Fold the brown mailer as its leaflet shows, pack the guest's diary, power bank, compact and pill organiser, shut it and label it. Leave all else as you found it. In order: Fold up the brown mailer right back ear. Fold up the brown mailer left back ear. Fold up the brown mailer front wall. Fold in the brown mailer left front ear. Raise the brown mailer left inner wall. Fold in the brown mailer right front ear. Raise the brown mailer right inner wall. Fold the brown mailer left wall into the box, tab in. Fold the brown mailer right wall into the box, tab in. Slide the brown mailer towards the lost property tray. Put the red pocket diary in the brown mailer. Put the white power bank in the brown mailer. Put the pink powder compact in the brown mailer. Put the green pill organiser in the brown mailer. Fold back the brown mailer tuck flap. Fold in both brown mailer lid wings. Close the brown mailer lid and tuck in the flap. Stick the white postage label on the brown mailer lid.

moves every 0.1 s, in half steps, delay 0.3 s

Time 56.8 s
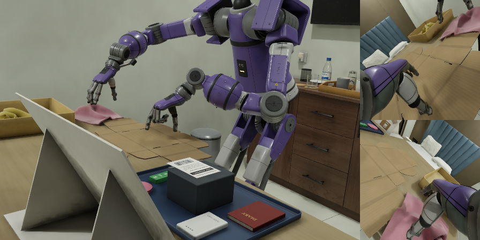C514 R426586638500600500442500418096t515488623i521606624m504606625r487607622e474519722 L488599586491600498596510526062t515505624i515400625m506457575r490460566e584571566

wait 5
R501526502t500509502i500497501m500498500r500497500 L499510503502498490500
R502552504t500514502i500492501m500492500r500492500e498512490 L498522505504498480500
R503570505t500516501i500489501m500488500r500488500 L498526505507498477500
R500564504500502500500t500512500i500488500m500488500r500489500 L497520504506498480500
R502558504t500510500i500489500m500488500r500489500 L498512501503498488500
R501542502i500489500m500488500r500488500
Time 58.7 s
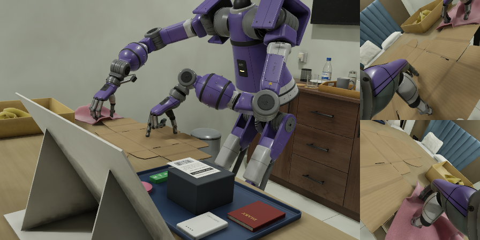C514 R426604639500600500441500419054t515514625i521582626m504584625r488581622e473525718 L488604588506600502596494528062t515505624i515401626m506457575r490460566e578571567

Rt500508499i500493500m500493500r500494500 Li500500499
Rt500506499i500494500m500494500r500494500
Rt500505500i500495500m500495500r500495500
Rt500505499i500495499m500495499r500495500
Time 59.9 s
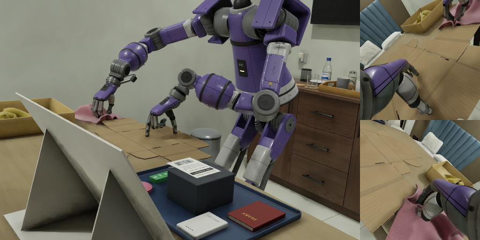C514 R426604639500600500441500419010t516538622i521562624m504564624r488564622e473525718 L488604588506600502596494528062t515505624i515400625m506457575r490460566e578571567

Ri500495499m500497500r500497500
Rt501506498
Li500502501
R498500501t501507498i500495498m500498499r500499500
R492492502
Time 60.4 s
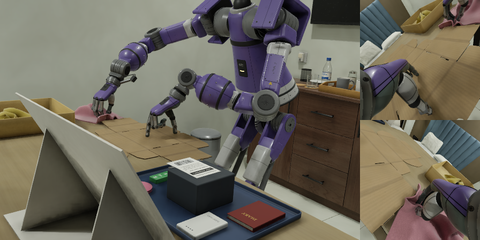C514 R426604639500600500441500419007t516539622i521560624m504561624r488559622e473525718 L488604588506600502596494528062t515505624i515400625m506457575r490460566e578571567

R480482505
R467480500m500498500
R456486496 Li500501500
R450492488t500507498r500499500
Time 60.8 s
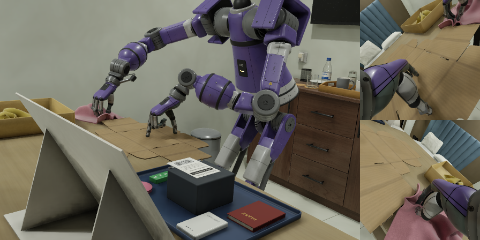C514 R425603639500600500442500419005t516539622i521559624m504560624r488558622e473525718 L488604588506600502596494528062t515505624i515401626m506457575r490460566e578571567

R448496487i500495499
R447500485 Li500500499
R447502485t500508498m500498500r500499500 Li500499498
R455512488t500508497i499494498m500498499 Li500498498
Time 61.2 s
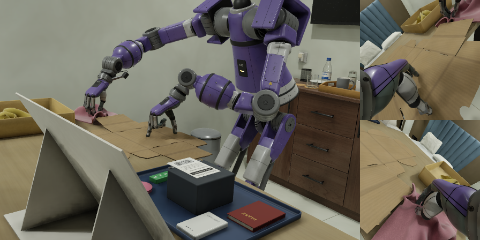C514 R417601638500600500442500419005t516540622i521560624m504559624r488558622e471525715 L488604588506600502596494528061t515505624i515403626m506457575r490460566e578571567

R468520493m500497499r500498500 Li500498497
R485518496t500509497i500493498 Li500498498
Li500499500
Li499500501
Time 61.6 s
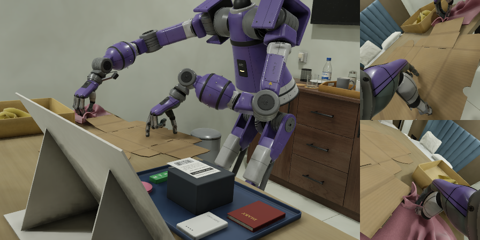C514 R407602635500600500442500419004t516540623i521559624m504559624r488557622e468528706 L488604587506600502596494528062t515505624i515401624m506457575r490460566e578571567

hold
Li499501501
hold
Li500501501
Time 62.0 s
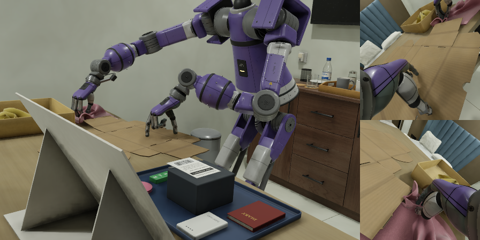C514 R406603635500600500441500419004t516540623i521559625m504559624r488556622e468529703 L488604588506600502596494528063t515505624i515399624m506457575r490460566e578571567

Li500501501
hold
Li500501500
Rt500511496i499492498m500497499 L500500500t500496500i500501500
Rt502521491i499487495m500494498 L495478503501502497500t500495500i500505500
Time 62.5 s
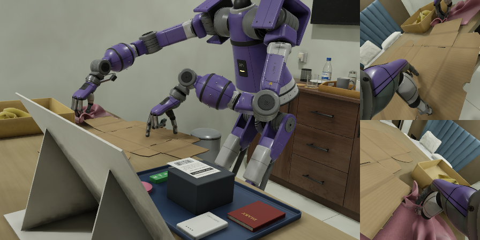C514 R406603635500600500441500419004t516540623i521559625m504559624r488556622e468529703 L488604588506600502596494528062t515505624i515400625m506457575r490460566e578571567

Rt503528486i499482493m500491497 L486450507501504497500t500498500i500505500
Rt503528485i499482492m501491496r500499499 L458450524500510500500t500492501i500507501m500500499r500500499e442484498
Rt503529485 L428470545500518500500t500499500i500501500m500500499r500500499
Ri498482492m501491496r500498500 L409488556499524498500m501500500r500501500
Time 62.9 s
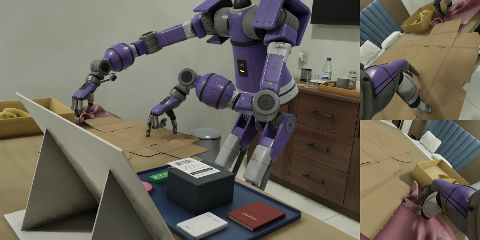C514 R406603635500600500441500419003t516540623i521558625m504558624r488556622e468529703 L488602588507600502596493528058t515502624i515402626m506457575r490460566e577571567

L405492557502526499500m500500501r500500501
Ri498481492m500490496 L405496557502526499500
L407496557500524500500
L405496557500524500500e413446527
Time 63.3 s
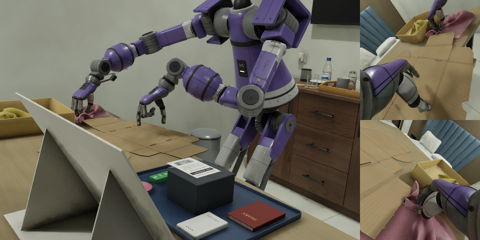C514 R406603635500600500441500419002t517541623i522558625m505558624r488555622e468529703 L476595595508600501598492517053t515499624i515406626m506456574r490460566e562567570

Re496494497 L404496560501526502500e409424518
Rt503530485 L406502555501526502500e412414519
L415508551501522502500e420414537
Rr500499499 L439526535501514502500e445440539
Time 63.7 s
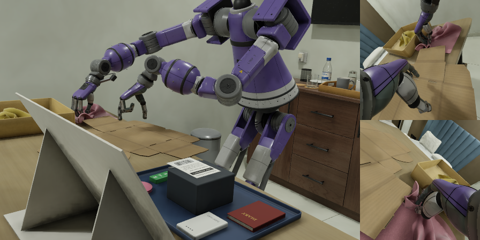C514 R406603635499600500441500419002t517540623i522558625m504558625r487554622e468529703 L457594607509600500600491499054t516500624i515406626m506456575r490460567e544558577

L465540519e470466534
Ri498480492 L489548505e491492518
Rr500499500 L496534502e497500508
Rm500489495 L499524498e497500504
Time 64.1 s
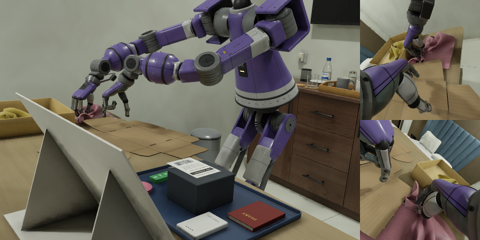C514 R405603635499600500441500419002t517541623i522558625m504558625r487554622e468528703 L440596617509600498598490483054t515500624i515406626m506456575r490460567e528542584

Rr500498500 L499516498e498498501
R504494498t502531484 L501516497e499500503
R507482497
R509472496 L503516496500500496500i501497499
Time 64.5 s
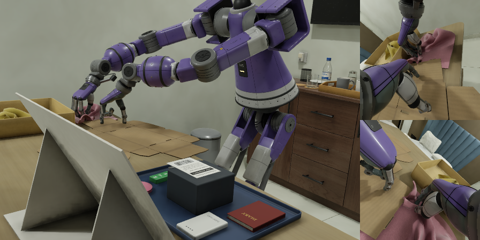C514 R406603635500600500441500419002t518540623i524558625m504558625r487553622e468528703 L438603618508600498598492483053t515500624i515407626m506456575r490460567e526540587

R512466497i495480491 Li501496499
R513464499
R511464499i498478491 Li501496500
R507464501
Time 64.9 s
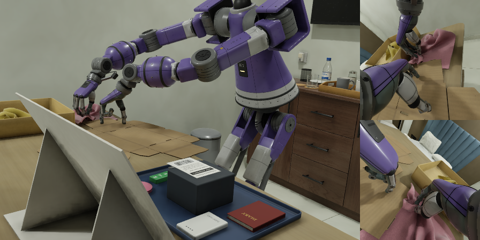C514 R407600634500600500441500419002t518540623i525558626m503557625r487552622e468526705 L437603618506600499598494483053t515500624i514409626m506456575r490460567e526540586

R504464503i503477490
R502466504m501491496 L506518495
R500472504t501530484r500499500 Li501499501
R501480502m501491497
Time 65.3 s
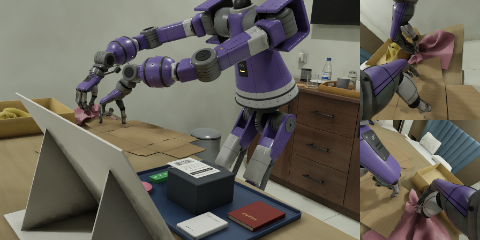C514 R410594634500600500441500419001t518542623i518560626m503555624r487552622e468523709 L437603619505600500598495482055t515500624i515404625m506456575r490460567e526540586

R498486501
Ri495476490 Lt500501500i500500501
Rt499532483r500499500
Rt500525486i495483492m501492496 Li500501500
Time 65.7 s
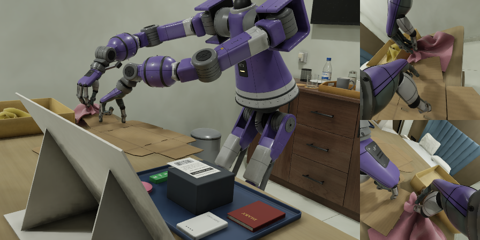C514 R411589635499600500441500419000t521542623i524560627m503554624r487551622e468521711 L437602619504600500598496482055t515500624i515405625m506456575r490460567e527540585

Rt501520488r500499500 Li500504500
R498504501t503512493r500499500 Li500504499
Ri498487494m501494497 Li501504500
Li501505500
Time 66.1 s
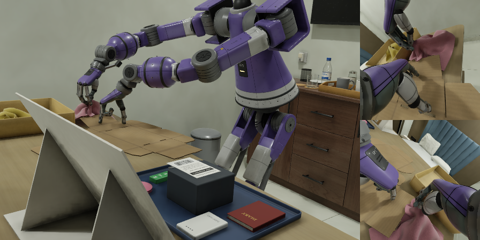C514 R411588635500600500441500419000t516559616i524548623m504551624r487550622e468521711 L437603619505600500598495482056t515501624i515403626m506456575r490460567e527541585

Ri497488494r500502500 Li501506501
Ri496494497
R500502500 Li501507501
Rt502505497i496497498m501496498 Li501508502
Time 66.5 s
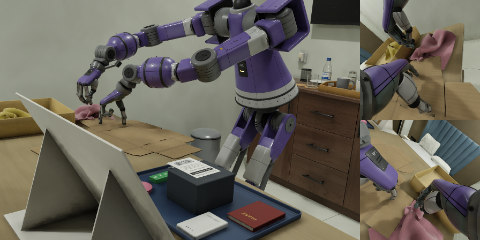C514 R411588635500600500441500419000t516561616i524544621m504549623r487549622e468521711 L437604619506600499598494482056t515501624i515403624m506456575r490460567e526540586

Rt501497502i498499499m500499500
Rt500489506i500502500m500501501 Li501509502
Rt500482509i501506501m500503501 L500500500500500500500
Rt499482509i501506501m500504501 Li501510501
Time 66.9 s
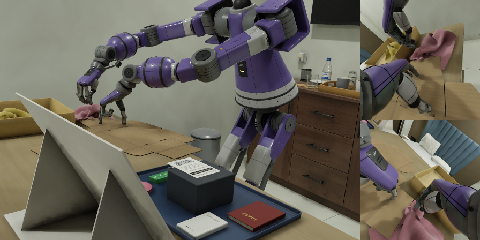C514 R411589635500600500441500419000t515562615i522546622m504549623r487551622e468521711 L437604619506600499598494482056t515501624i515403624m506456575r490460567e526540586

Ri501506501 L500502500i501506501
Rm500503501
Rt498482507 Li500500501
Rt498481507i502503501 L502504499500500500500i500499500
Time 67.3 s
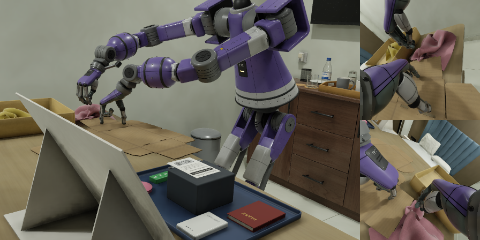C514 R411589635500600500441500419000t514561617i522549622m504550623r487551622e469521711 L437603619505600499598495482052t515501624i516410626m506456575r490460567e527541586

Rt497474508i503510503m499509502r500507501 L501512497501500506500i500498499
R500502500500502500500t496463508i503521504m499516502r500516501 L504520498501500513500i500497499e514514482
R497508499496508502500t496459507i504526504m499520502r500520500 Li499495499e510510484
R495514498495512504500t498468503i501520502m500518501r501513499 L504516498i499493499
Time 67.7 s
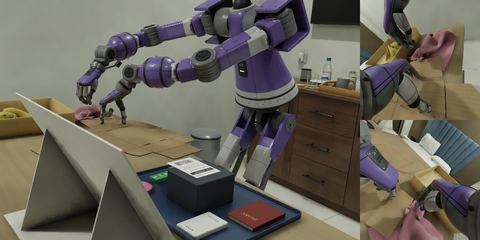C514 R411588635500600500441500419000t514561617i523549621m503551624r487551622e469521711 L437603619505600499598495482052t515501624i516411627m506456575r490460567e526540586

R492520502494516505500t501486500m501511500r500511499
R491518500494516505500i498503500 Li500492499
R493520499494516505500t502499500i497500500 Li500491499
R495522498495512504500i497500500 Li500490499
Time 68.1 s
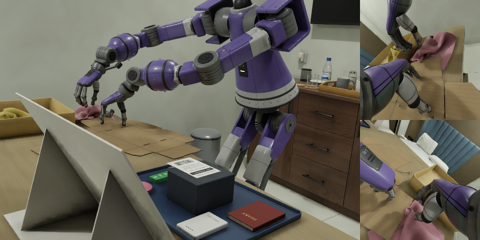C514 R411590634498600498438498422036t511521625i527574626m502571626r488571622e469522711 L437604619498600501598502482052t515501624i515411626m506456575r490460567e528542583

R496524500497508504500i497500500 Li500489499
R496522500t501500500i498500500 Lt500499501i501488499
R498522501 Li501490499
R498522501
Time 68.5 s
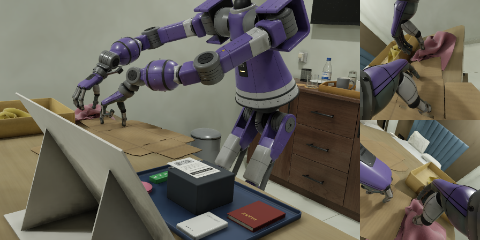C514 R409594634494600494430492429045t513517625i524577626m503576625r487577621e470524712 L437604619498600501598502482052t515501624i515411626m506456575r490460567e528542583

R498524501t501501500i499499500 Lt499497501i500502501r500500499
R497524499 Lt500487500i500515502m500500497r500500498
R498528501t501501500 Lt501474500i501529502r500500497
R498528501 Lt502460496i503543498m500500497r500500497
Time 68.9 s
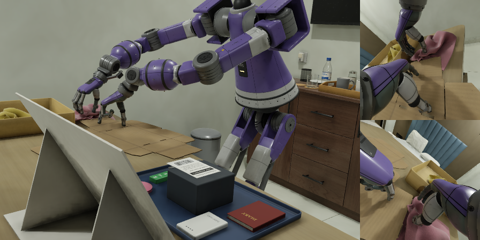C514 R409598634494600494429491430045t514517625i522577626m503577625r487577621e470526711 L437604619499600500598501482058t515501625i515400625m506456575r490460567e528542583

Rt500501499 Lt502468495i503536496m500500497r500500497
Rt500504500i500496500m501496500r500497500 Lt500490498i501513497m500500497r500500497
R499516503t500505500i500494500m501495500r500495500 Lt498533502i498469500m500500502r500500504
Ri500494500m500495500r500495500 Lt498536503i498458500m500501504
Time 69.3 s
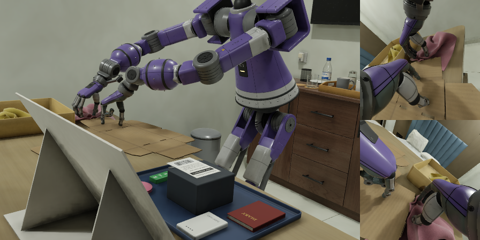C514 R409602634493600494429491430045t515517625i521576626m503577625r487577621e470528710 L437604619499600500598501482026t516480625i515423627m506456572r490460564e528542583

Rt500505500i500494500m500495500r500495500 Lt499535501i499457497r500500504
Ri500494500m500495500r500495500 Lt500524497i501476494m500500502
Rt499500500i500494500m500494500r500495500 Lt500519496i500499499m500499501
Ri500494500m500494500r500495500 Lt500514497i500511503
